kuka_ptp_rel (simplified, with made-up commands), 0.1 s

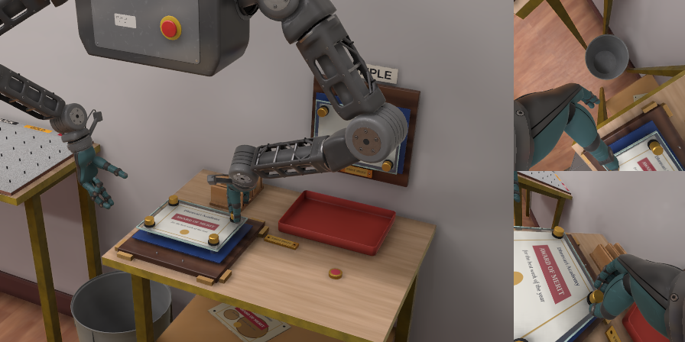R joints -6 45 -79 112 -36 -47 71, 151 -82 73, 0 0 -100, 85 53 0, 30, tips 15 24 124, 24 70 125, 6 69 125, -10 40 66. L joints -58 44 -7 115 50 -42 97, 89 240 94, 0 -87 -50, 0 -50 87, 96, tips 15 12 123, 24 -106 124, 6 -106 125, -10 -41 66. Torso joints 611. Base. Camera -1231 -764 1025, 80 36 -47, 42 -91 1

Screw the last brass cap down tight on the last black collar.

R: PTP_REL {A1 1.16, A2 -1.30, A3 -0.99, A4 -0.57, A5 1.02, A6 -0.10, A7 -1.66}
R: GRIP(31.4)
